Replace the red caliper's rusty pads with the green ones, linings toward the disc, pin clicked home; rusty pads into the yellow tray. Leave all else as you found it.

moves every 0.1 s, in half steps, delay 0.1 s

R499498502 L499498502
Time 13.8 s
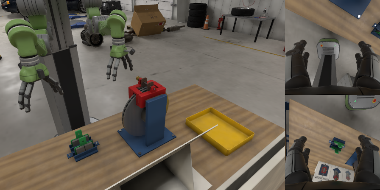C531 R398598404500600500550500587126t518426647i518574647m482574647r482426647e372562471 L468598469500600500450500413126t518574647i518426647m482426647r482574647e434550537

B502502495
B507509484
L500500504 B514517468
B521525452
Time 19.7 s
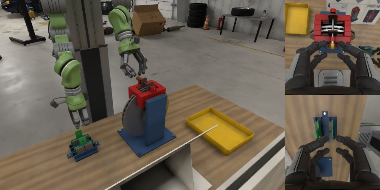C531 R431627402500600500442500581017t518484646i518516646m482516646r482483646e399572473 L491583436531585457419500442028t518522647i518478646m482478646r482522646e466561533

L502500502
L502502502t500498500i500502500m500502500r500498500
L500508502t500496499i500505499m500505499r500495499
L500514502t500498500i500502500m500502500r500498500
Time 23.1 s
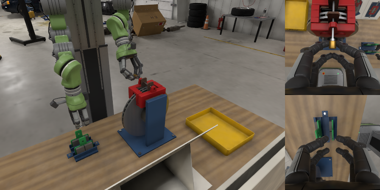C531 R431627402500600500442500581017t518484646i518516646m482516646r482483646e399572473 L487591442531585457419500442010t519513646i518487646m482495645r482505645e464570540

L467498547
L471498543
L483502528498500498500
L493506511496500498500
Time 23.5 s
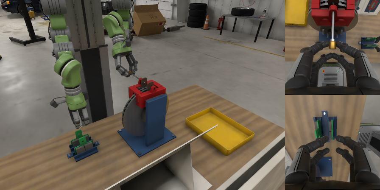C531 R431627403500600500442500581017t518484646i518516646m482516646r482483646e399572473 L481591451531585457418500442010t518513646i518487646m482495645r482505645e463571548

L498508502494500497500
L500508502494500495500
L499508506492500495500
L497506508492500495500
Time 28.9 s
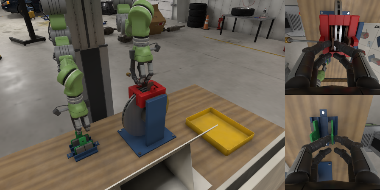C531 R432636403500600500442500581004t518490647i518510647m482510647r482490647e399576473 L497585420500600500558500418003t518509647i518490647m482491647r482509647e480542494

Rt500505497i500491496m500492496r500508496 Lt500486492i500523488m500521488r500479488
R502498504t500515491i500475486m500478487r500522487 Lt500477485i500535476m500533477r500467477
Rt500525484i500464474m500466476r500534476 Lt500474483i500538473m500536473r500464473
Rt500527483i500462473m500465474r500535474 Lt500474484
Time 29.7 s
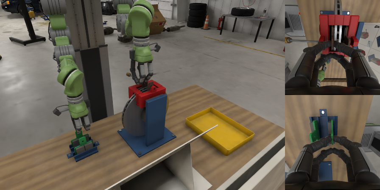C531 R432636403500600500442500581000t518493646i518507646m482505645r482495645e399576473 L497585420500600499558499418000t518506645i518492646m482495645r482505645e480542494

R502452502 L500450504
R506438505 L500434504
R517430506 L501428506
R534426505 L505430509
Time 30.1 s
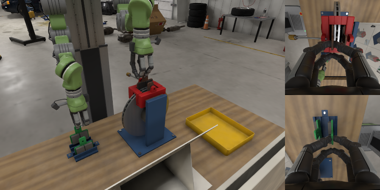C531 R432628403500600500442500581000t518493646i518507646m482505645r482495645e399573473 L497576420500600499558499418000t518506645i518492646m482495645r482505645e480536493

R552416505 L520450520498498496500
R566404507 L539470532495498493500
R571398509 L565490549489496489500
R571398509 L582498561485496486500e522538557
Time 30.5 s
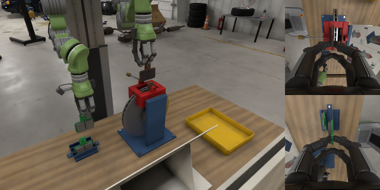C531 R442611403500600500442500581000t518493646i518507646m482505645r482495645e405564470 L501565423503600497558496419000t518506645i518492646m482495645r482505645e481529496

R571396509e526452483 L588508565485496486500e522542563
R571396509 L586516559485494486500e523548555
R572400507e549414473 L580538542486494484500e522568538
R572396505e548400479 L576550522486496484500e519574528
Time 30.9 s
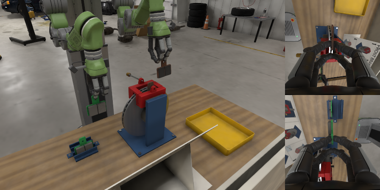C531 R457590405500600500442500581000t518493646i518507646m482505645r482495645e414551465 L519567435512598486560482422000t518506645i518492646m482495645r482505645e486539509

R571410511 L571570509486496484500e517574526
R574418520 L570578501484494484500
R581440536 L569580497483494486500
R587462551 L569582497483496486500
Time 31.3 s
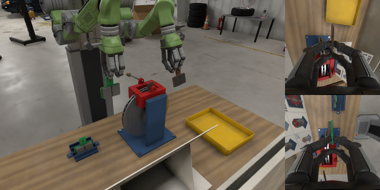C531 R473571407500600500442500581000t518493646i518507646m482505645r482495645e424533462 L535581437524594476560467427000t518506645i518492646m482495645r482505645e489555515

R592484562 L569582497482496484500
R590492566 L567582497480496484500
R578498558500500498500 L565584497479496486500
R561498549 L563586496481496486500
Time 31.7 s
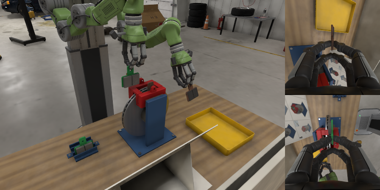C531 R492566419499600500442500581000t518493646i518507646m482505645r482495645e436528466 L550598436533588467558453434000t518506645i518492646m482495645r482505645e491568520

R543498535 L559586496482496484500
R526498523 L553586495482496484500
R511496511 L541580496481496486500
R500496504 L532568497483496488500
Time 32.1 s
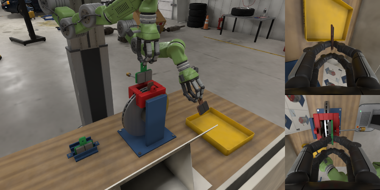C531 R503566427500600500442500581000t518493646i518507646m482505645r482495645e442528468 L564617435542580458555440442000t518506645i518492646m482495645r482505645e492577524

L522550500489498491500
L512532499493498493500
L504512500
hold
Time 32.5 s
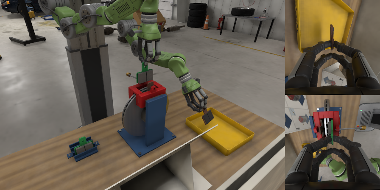C531 R504566427500600500442500581000t518493646i518507646m482505645r482495645e442529468 L570629434548574452552433448000t518506645i518492646m482495645r482505645e493581526

L498496502
hold
hold
hold
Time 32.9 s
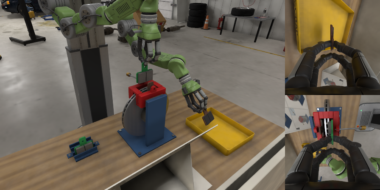C531 R504566427500600500442500581000t518493646i518507646m482505645r482495645e442529468 L570630434548573452552432449000t518506645i518492646m482495645r482505645e493582527

R494496501 L496494500
R492496501
L496494500
hold
hold
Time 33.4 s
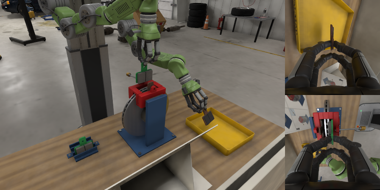C531 R503566427500600500442500581000t518493646i518507646m482505645r482495645e442529468 L570629434548573452552432449000t518506645i518492646m482495645r482505645e493582526

hold
R498508500 L498508502
R498518500 L498520502
R496520500 L498530502502500500500
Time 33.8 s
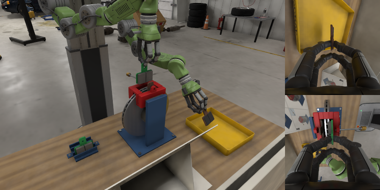C531 R503568427500600500442500581000t518493646i518507646m482505645r482495645e442529468 L570631434548573452552432449000t518506645i518492646m482495645r482505645e493582526

R496516500 L498534502
R496510502 L496530500
R496508504 L496528502500500500500t500481489i500531481m500528482r500472482
R493504507 L496522502t500493497i500511495m500510495r500490495
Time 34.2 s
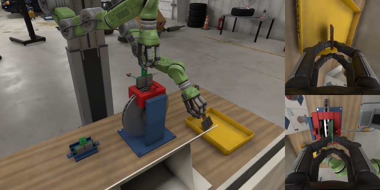C531 R504572427500600500442500581000t518493646i518507646m482505645r482495645e442533468 L570638434548574453552433448000t518506645i518492646m482495645r482505645e493582525

R491500509 L498520504t500501500i500499500m500499500r500501500
R493500505 Lt500501500
R496504502 L496502504500500500500t500501499i500498500m500499500r500501500
R498508500 Lt500502499m500499499r500501499
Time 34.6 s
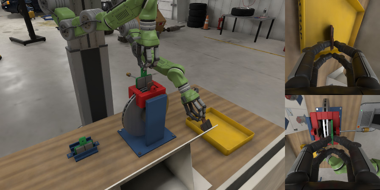C531 R503573428500600500442500581000t518493646i518507646m482505645r482495645e442534469 L570642434548574453552433448003t518509646i518490647m482493646r482507646e494582525

R498508500 Lt500506500i500495500m500494500r500506500
R498504500 Lt500509501i500491500m500490501r500510501
R496500502 L498498502i500490500m500490501r500510501
Li500492500
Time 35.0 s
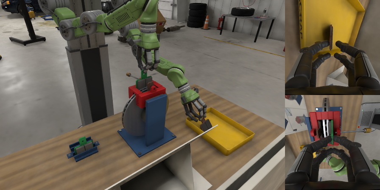C531 R503575427500600500442500581000t518493646i518507646m482505645r482495645e442536468 L570642434548574453552433448017t518516646i518483647m482486646r482514646e494582525

Li500495499
Lt500501500i500498499r500502500
Li500501499
hold
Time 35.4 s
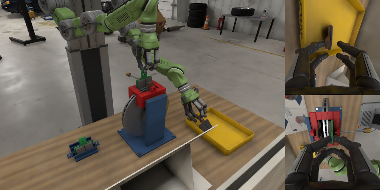C531 R503575427500600500442500581000t518493646i518507646m482505645r482495645e442536469 L570642434548574453552433448027t518519646i518476646m482482646r482519646e494582525

R496498502 Li500503500
R496506502 Li500504500
R496518502e502508498 Li500505500
R496530502e502512500
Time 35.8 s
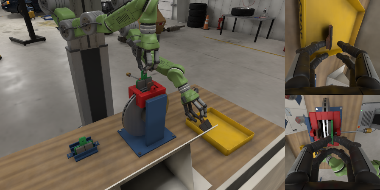C531 R503576427500600500442500581000t518493646i518507646m482505645r482495645e442536468 L570642434548574453552433448025t518519646i518478646m482482646r482519646e494582525

R498536502t500521488i500470481m500472482r500528482e498516500 Li500504500
R498534502t500507497i500489495m500490495r500510495e498520498
R498522502t500499500i500501500m500501500r500499500e500516498 L498496502t500501500i500501500m500498500r500501500
R496512502t500499500i500501500e502510496 L493488507
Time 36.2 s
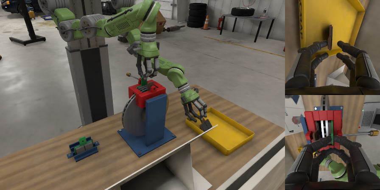C531 R503583427500600500442500581000t518492646i518508647m482505645r482494645e441540469 L570642434548574453553433448021t518519646i518481646m482481646r482519646e494582525

R496502500t500499500i500501500m500501500r500499500e507506495 L487476513m500499500
R496500500t500498500i500502500m500501500r500499500e505502494 L482464516e486510517
R496500502500498500500t500497500i500503500m500503500r500497500 L480456518t500498500m500502500r500497500
Rt500497499i500504499 L476438516502500502500t500497499i500504499m500504499r500496499
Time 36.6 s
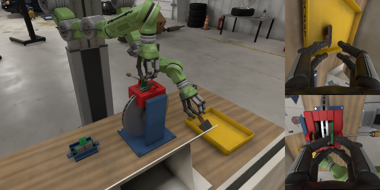C531 R503584427500600500442500581004t518489646i518509646m482508646r482492646e441541469 L567637437548574453552433448023t518520646i518481647m482480646r482520646e492583528

R498496502500500500500i500505500 L471422511504502502500t500493498i500511497m500511497r500489497
R498486502t500500499 L456414501509504507500t500499500i500501500m500501500r500499500
R494474499t500498500i500507501m500504500r500496500 L441414490517504512500t500496499i500506498m500505498r500494498
R486464495t500497501m500506501r500494501 L433412483521504514500t500490496i500514494m500514494r500485494
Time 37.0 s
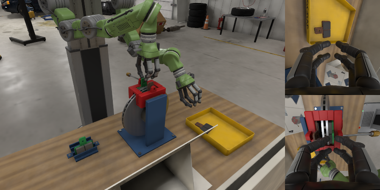C531 R503583427500600500441500581010t518487645i518514646m482510646r482490646e441540469 L560621438545578455554437444013t518515645i518487645m482486645r482514645e488584530

R475464485t500497501i500503501 L430414479521506514500t500500501i500501500m500500501r500500501
R451478469t500498501m500504501r500496501 L428416478520506516500t500504502i500493503m500494503r500507503
R428494454r500498500 L428414478520506516500
R413504445t500499500i500499500 L428414478522506516500
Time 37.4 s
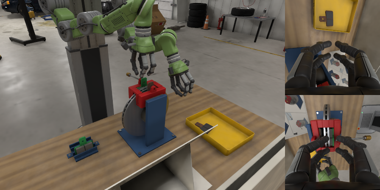C531 R496577422500600500441500581017t518484646i518518647m482516647r482484647e438536467 L546604434534587465557451434010t518514646i518488645m482487646r482513646e488574522

R409510444m500501500r500499500 L428416478522506516500
R409526448 L428414478520506518500
R414542455 L428416480520506518500
R419558464 L426424476520506518500
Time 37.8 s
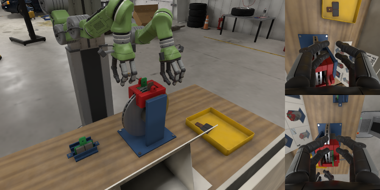C531 R478581410500600500441500581017t518483646i518517647m482517647r482483647e428540464 L531587429522595477559468426015t518516646i518484646m482484646r482516646e488560511

R425570468 L425438470520506518500
R425576470 L422462462520504518500
R425576470 L422484456518504516500
R425578470 L426500456516504516500
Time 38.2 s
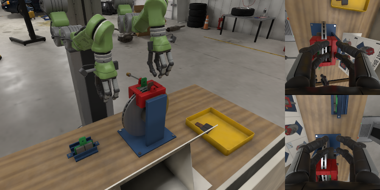C531 R462596402500600500441500581017t518483646i518517647m482517647r482483647e418551462 L515577422509599491559487421015t518516646i518484646m482484646r482516646e486541500

R426578472 L438506461513504513500
R430580475 L455508471507502509500
R436580477498500500500 L472504483503502506500
R446574482 L486502495
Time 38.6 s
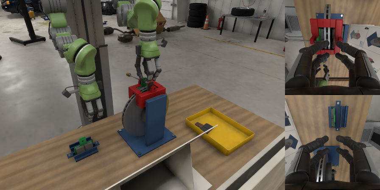C531 R447613395500600501441499581017t518483646i518517647m482517647r482483647e410561462 L503579414501600500558499419015t518516646i518484646m482484646r482516646e483530489

R459564486 L496498502
R473548491
R482532496
R490514499
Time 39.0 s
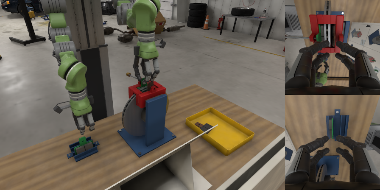C531 R439626392500600501441500581017t518483646i518517647m482517647r482483647e406568462 L502579413500600500558500418015t518516646i518484646m482484646r482516646e483529488

hold
hold
R502498504
hold
hold
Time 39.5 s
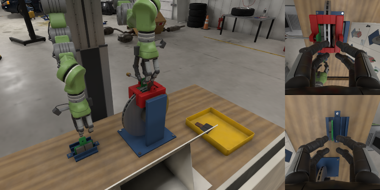C531 R439627392500600500441500581017t518483646i518517647m482517647r482483647e405569462 L502579413500600499558499418015t518516646i518484646m482484646r482516646e483529488

R502498502 L501500506
R504498504 L503500508
hold
hold
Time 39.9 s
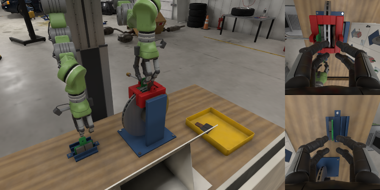C531 R439628392500600500441500581017t518483646i518517647m482517647r482483647e405569462 L502579414500600499558499418015t518516646i518484646m482484646r482516646e483530488

hold
R502508502t500501500i500498500m500499500r500501500 L500506504
R502518502t500502500i500496499m500496499r500504499 L500514502502500500500
R502526504500502502500t500506498i500490497m500490497r500509497 L500516502
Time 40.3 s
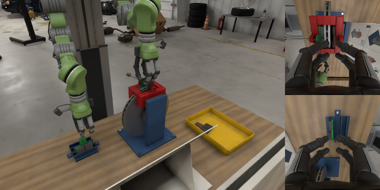C531 R439629392500600500441500581016t518484646i518516647m482517647r482484647e405570462 L502580414500600500558500418015t518516646i518484646m482484646r482516646e483530488

R500528504t500504500i500497500m500496500r500504500 L500514504t500498500i500502500m500502500r500498500
R500526502t500504501i500497501m500497501r500503501 L497514508t500496500i500504500m500504500r500496500
R500520504t500502501i500498501m500498501r500501501 L497514512i500505500r500496500
R500510504t500504500i500496500m500496500r500504500 L497508510t500496500i500505500m500504500r500496500
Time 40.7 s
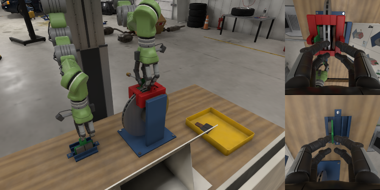C531 R439635392499600500442499582006t518489647i518511647m482511646r482489646e406572462 L502584414500600501558500418010t518513646i518487646m482487646r482513646e483532488

Rt500505500i500495500m500495500r500504500 Lt500496500i500505500m500504500r500495500
Rt500499500i500499500m500496500r500504500 Lt500496500i500505500m500504500
Rt500499499i500500499m500496500r500504500 Lt500496500i500505500m500504500r500495500
Rt500508496i500490495m500492496r500508496 Lt500501500i500500499m500504500r500495500
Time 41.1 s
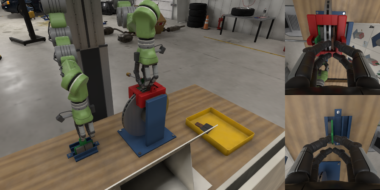C531 R439636392499600500442500582003t518490647i518509647m482507647r482492647e406572462 L502584414500600500558500418002t518509647i518491647m482491646r482508646e483533488

Rt500519491i500475486m500477486r500522487 Lt500499500i500502499m500502500r500498500
Rt500527485i500463476m500466475r500534476 Lt500488495i500517492m500514493r500486493
Rt500527484i500461473m500464473r500536474 Lt500478488i500531482m500528482r500472482
Rm500465474r500535475 Lt500472482i500539472m500536473r500464472
